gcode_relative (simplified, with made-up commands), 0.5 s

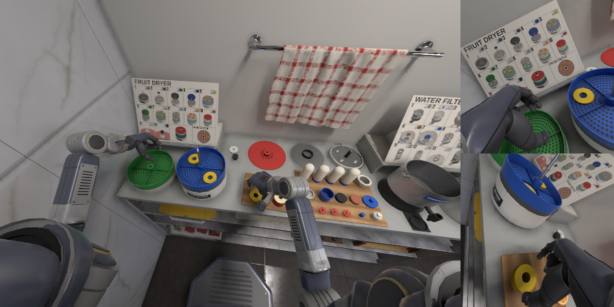R 434 -78 866, 6 -3 -100, 72 70 2, 46, tips 15 5 125, 15 88 125, 6 43 74, -10 40 66, -22 40 59. L 502 356 999, 8 -25 -96, -100 1 -8, 44, tips 15 -17 124, 23 -76 125, 6 -76 125, -10 -40 67, -21 -39 60. Base. Head 5 50. Camera 109 8 1500, 64 6 -77, 9 -100 0

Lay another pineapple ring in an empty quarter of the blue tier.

T1 G91 G1 X0.0 Y0.0 Z0.0 A0.0 B0.0 C0.0 S45.8
T2 G91 G1 X11.0 Y58.4 Z-35.9 A-7.6 B2.9 C18.6 S44.3
